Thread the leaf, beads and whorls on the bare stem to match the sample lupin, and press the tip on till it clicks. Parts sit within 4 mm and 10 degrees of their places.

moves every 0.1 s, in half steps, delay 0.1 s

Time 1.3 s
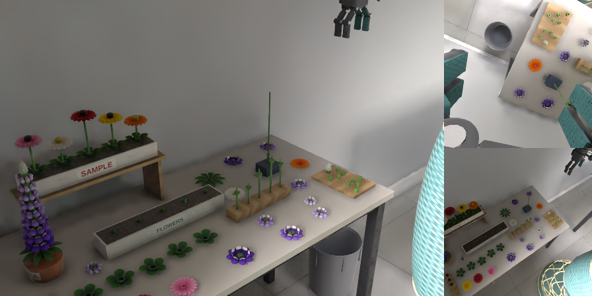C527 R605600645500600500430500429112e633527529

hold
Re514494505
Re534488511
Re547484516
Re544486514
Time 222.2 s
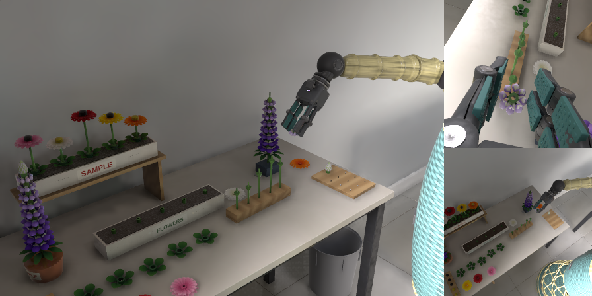C527 R552656599445571455437500577037e697639653

R467418558500504500500
R467420558500504500500
R467422558502504501500
R467432558502504501500
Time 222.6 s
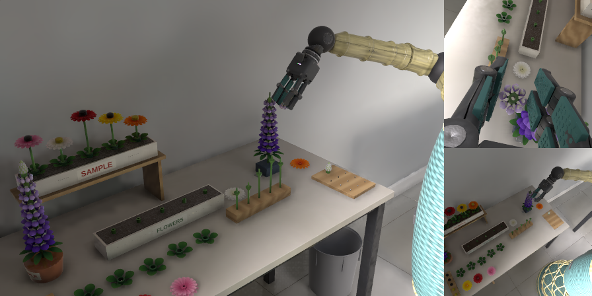C527 R545639612444571456439500579037e690634654

R467448558e465490505
R470472554500502500500
R474496548
R482508534
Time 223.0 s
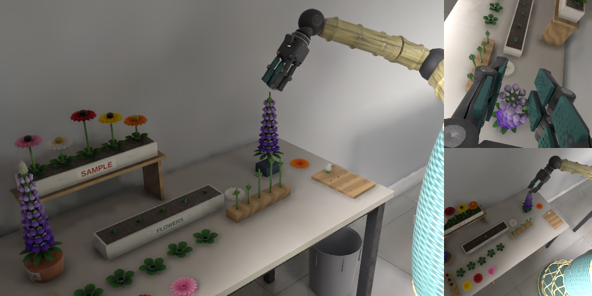C527 R538632625444571457439501580037e683632655

R489512519
R494510508
R498506503
hold
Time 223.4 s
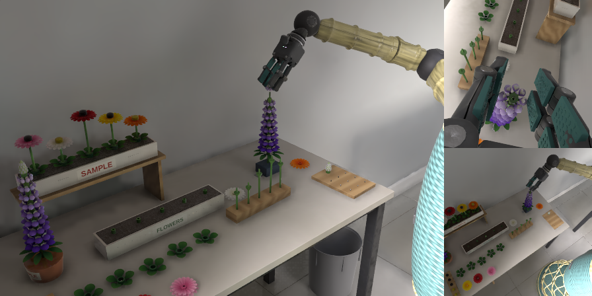C527 R537634628444571457440500580037e682633655

hold
R499500497
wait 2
R497502498
R495504497
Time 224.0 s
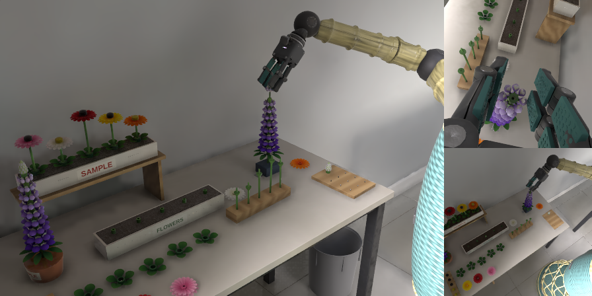C527 R537635627444571457440500580037e682633655

hold
R498502499
R499504497
R499504497
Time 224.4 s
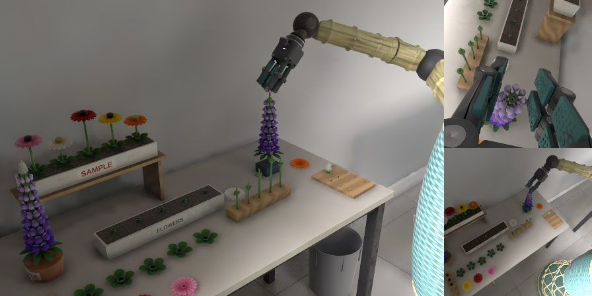C527 R536636627444571457440500580037e682633655

R500504500
R500504500
R499504497
hold
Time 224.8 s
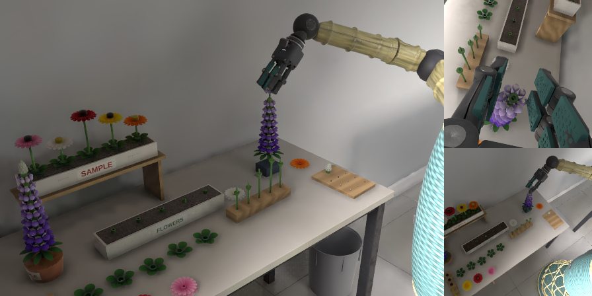C527 R536637627444571457440500580037e682634655

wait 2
R501502498
R501506498
R499510497
R499514497
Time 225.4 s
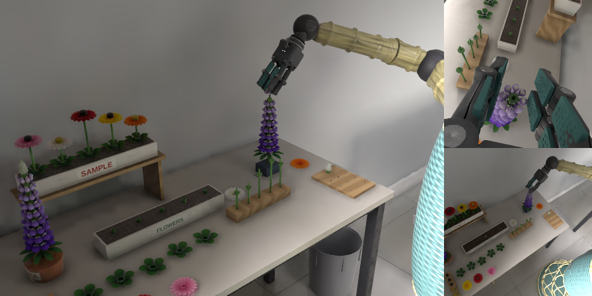C527 R536638627444571457440500580037e683634655

R499512497
R501508498500500500513
hold
hold
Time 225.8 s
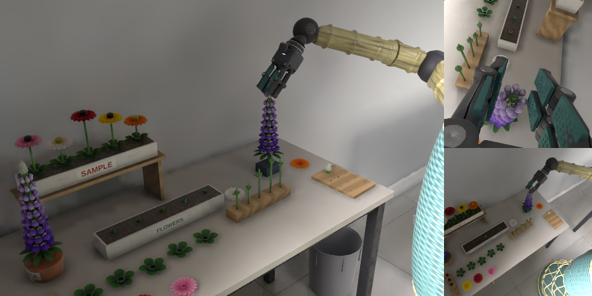C527 R536640627444571457440500580043e683635655

R498500499
hold
hold
R499498497
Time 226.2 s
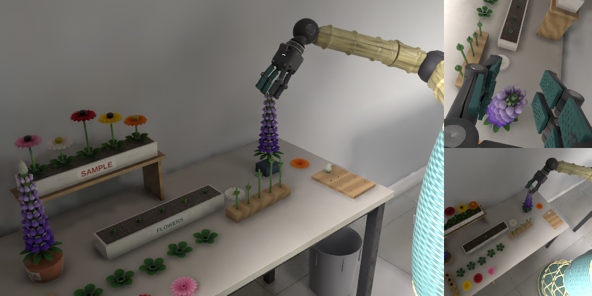C527 R536640627444571457440500580050e683635655

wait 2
R505494503
R513490509
R528482519
R544478528
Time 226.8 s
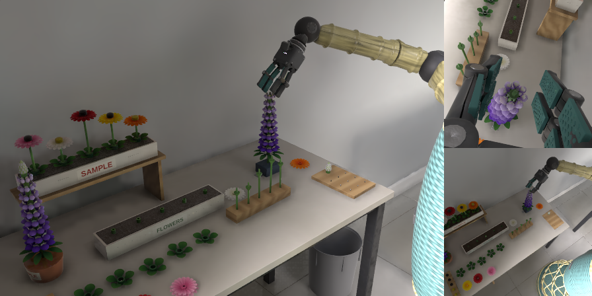C527 R539638630444571457440500580050e686634655

R559484531
R565500526500502500490
R566526509
R562550492
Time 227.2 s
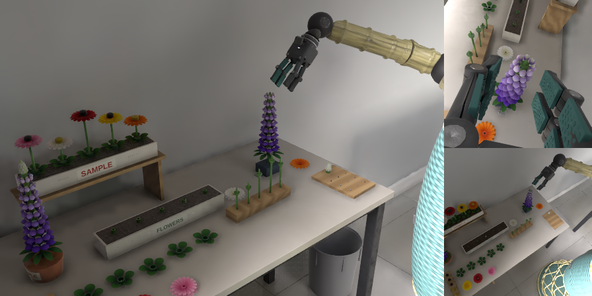C527 R553639635443571458441500581040e699637653

R559570478
R559582471
R559586468500502500500
R556586468
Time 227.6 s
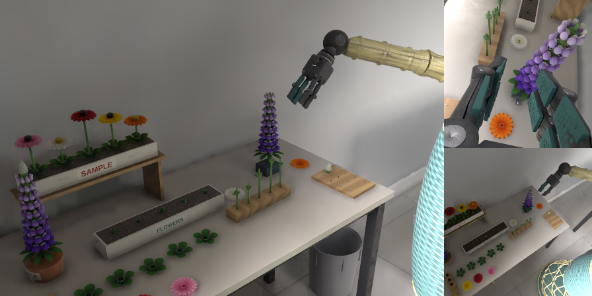C527 R566656629442570459441500581040e715643648

R557584467
R557584467
R557586467499502497500
R556584468
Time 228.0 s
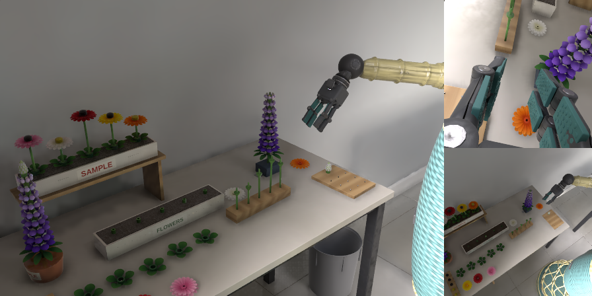C527 R578675622442571459442500582040e730648641

R551580472500502500500
R543576476e547502471
R529564483e530496482
R517550490
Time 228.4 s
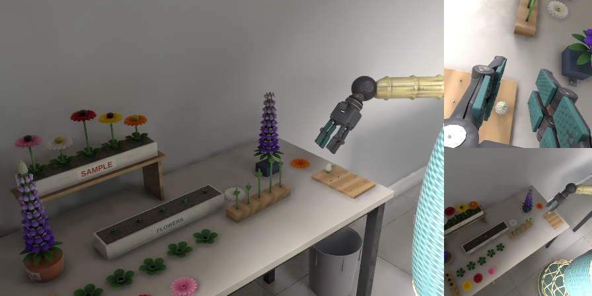C527 R587691617442570460443500582040e741649635

R505532496
R501516498
hold
R500500500
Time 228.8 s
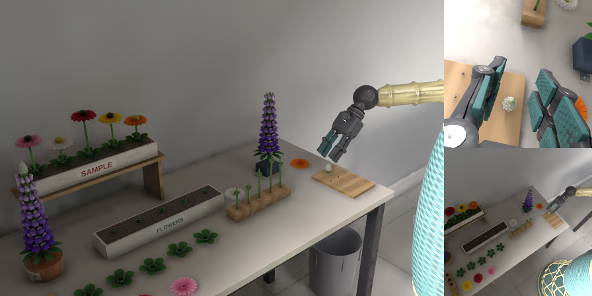C527 R588696617442571460443500582040e741649634

hold
hold
R498506499500500500489
R498512499
R500520500
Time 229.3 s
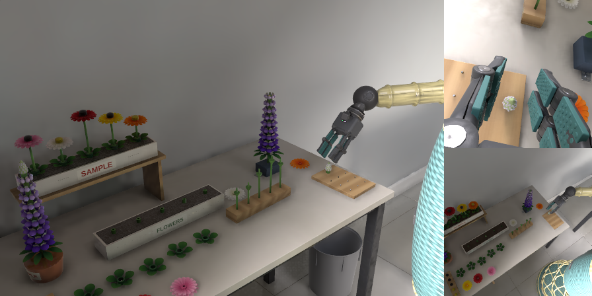C527 R588697617442571460443500582029e741649634

R500528500
R500532500
R499530502
R500526500
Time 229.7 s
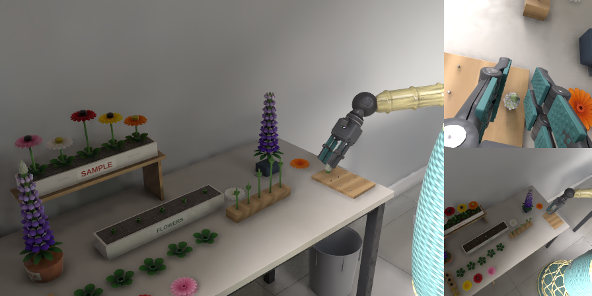C527 R588704618442570459443500582029e741649635

R500520500
R498512499
R498508499
hold
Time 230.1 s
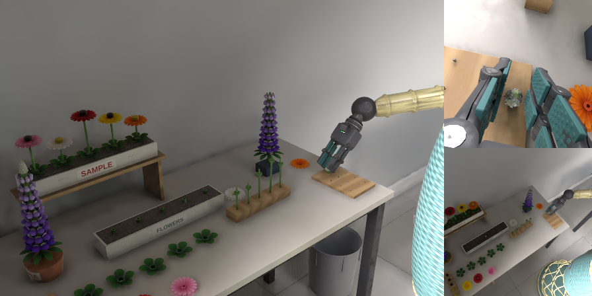C527 R588707618442570460443500582029e740649635

R501500498
R501498498500500500484
hold
hold
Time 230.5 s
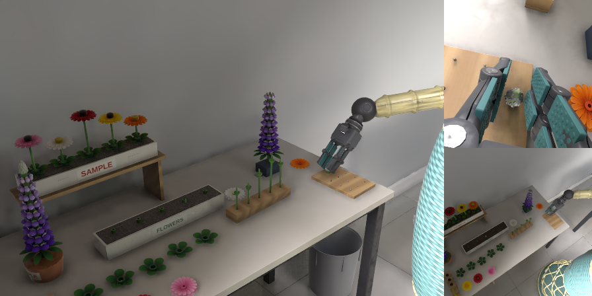C527 R588707618442570459443500582020e740649635

hold
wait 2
R498492499500500500490
R498482499
R493462500
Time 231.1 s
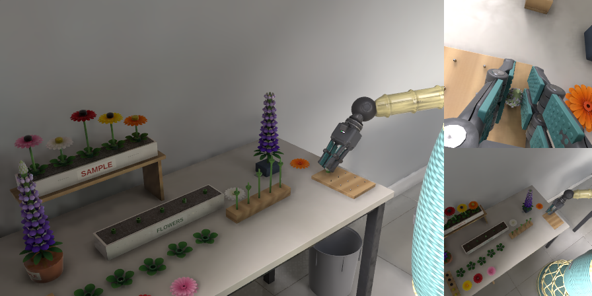C527 R588706618442570459443500582019e740649635

R483444503
R469426506
R459414506
R452408506500498500500
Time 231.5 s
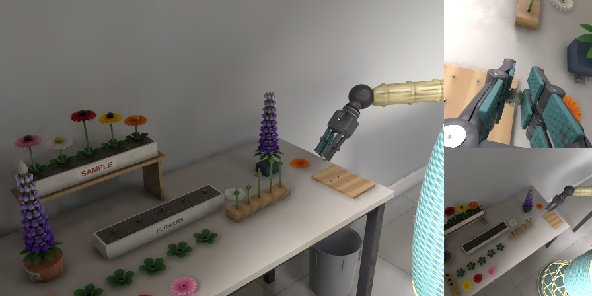C527 R582691619442571460443500582019e736649638

R448406508
R447406510500498500500
R447404510
R448404508
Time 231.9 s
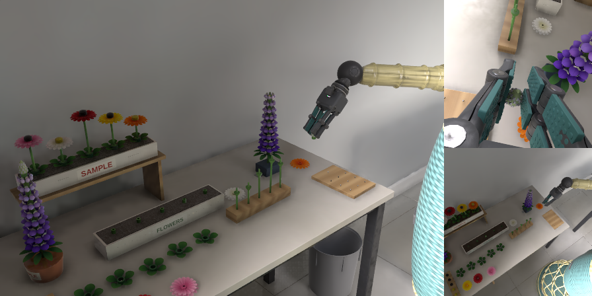C527 R571670621443571459442500581019e723646645

R448404508
R448406508500498500500
R447406510e429478526
R445408508
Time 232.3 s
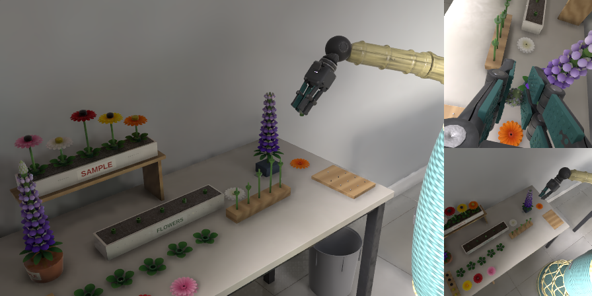C527 R560649623443571458441500581019e708641650

R443412509
R437422510501500503500
R432438511502498501500
R433464509
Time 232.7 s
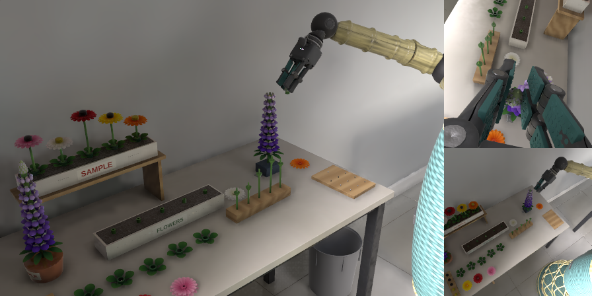C527 R547632626444571457440500580019e691634654

R438486508
R457506506
R475514505
R489512502
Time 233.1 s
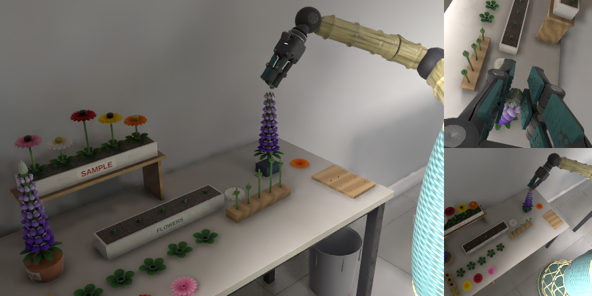C527 R537632627444571458440500580019e682632655

R496508499
hold
R499500497
R501498498
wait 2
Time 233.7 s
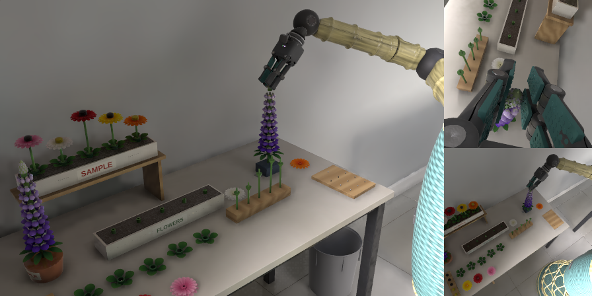C527 R536633627444571458440500580019e682632655

hold
R500502500
R500506500
R499508497
R499508497
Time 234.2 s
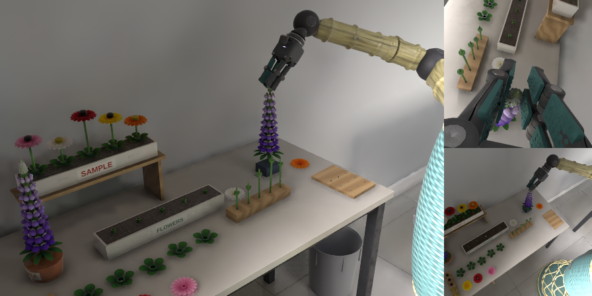C527 R536634627444571458440500580019e682633655

R499508497
R500510500
R500514500
R498516499
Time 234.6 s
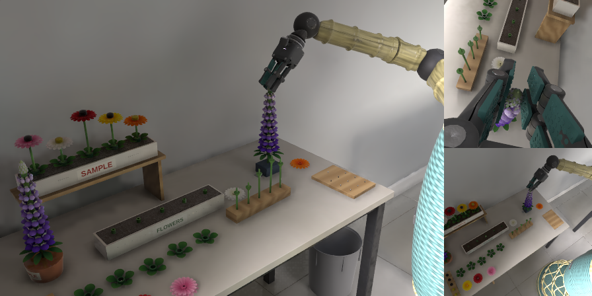C527 R536636627443571458440500580019e683633655

R499514497
hold
hold
hold
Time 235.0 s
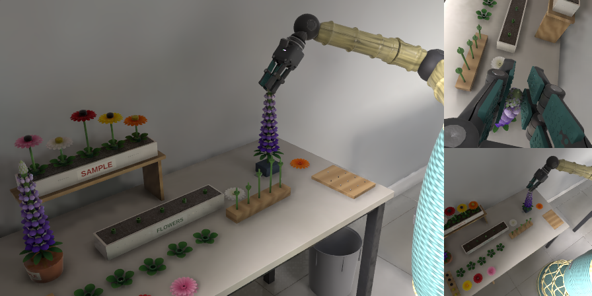C527 R536636627443571458440499580019e683633655

R499512497
R499518497
R499520497
R499524497
R498526499
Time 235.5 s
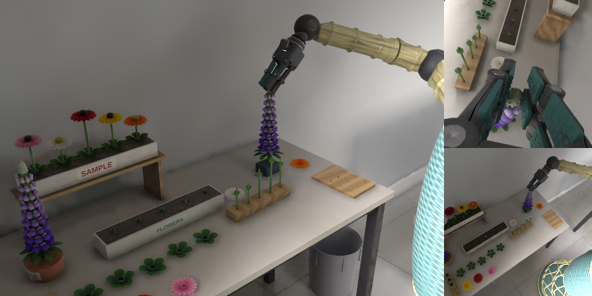C527 R536637627442570458440499580019e684634655

R498524499
R498518499
R498510499
R498504499
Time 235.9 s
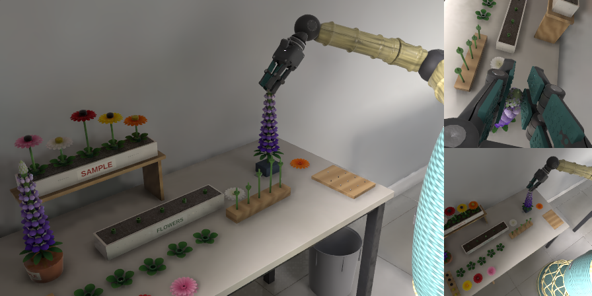C527 R536637627443570458440499580019e683633655

R499498497
R499496497
R499496497500500500500
hold
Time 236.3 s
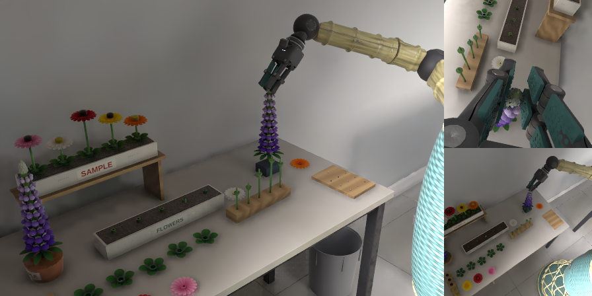C527 R536637627443571458440500580019e683633655

hold
R499498497500500500521
R499500497
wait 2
R505496503
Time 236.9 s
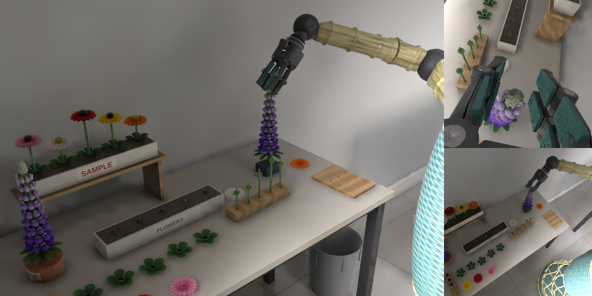C527 R536637627443571458440500580040e683633655

R510490507
R520478514
R531468522
R544456531
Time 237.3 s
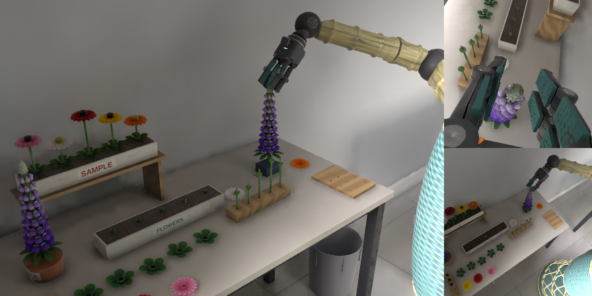C527 R539633630443571458440500580040e686633655

R554450538
R553448536e528502495
R545454534e519502496
R532468524e514500497
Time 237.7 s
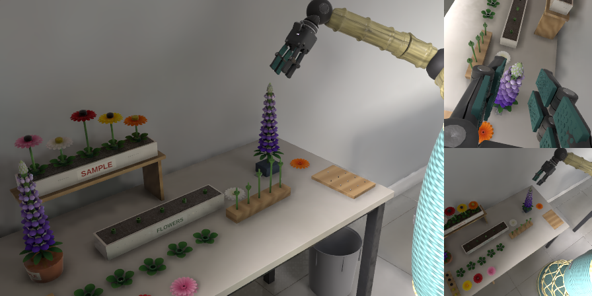C527 R550623638443571458440500580040e692633654

R520480514
R509490504
hold
hold
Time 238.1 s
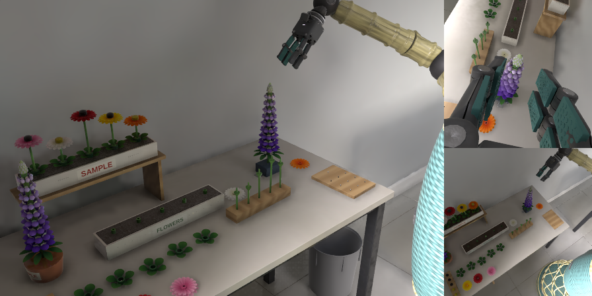C527 R554619641443571458440500580040e693633653

hold
hold
hold
hold
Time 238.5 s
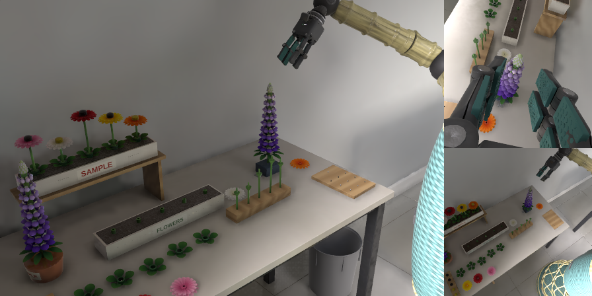C527 R554619641443571458440500580040e693633653

hold
hold
hold
hold
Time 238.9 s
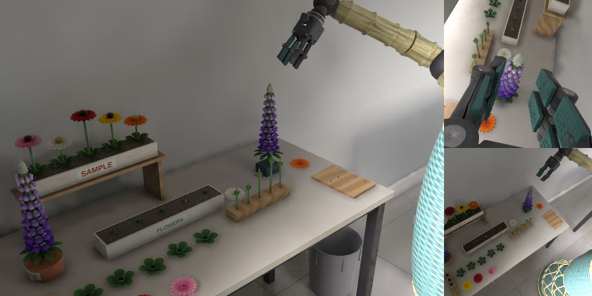C527 R554619641443571458440500580040e693633653

done
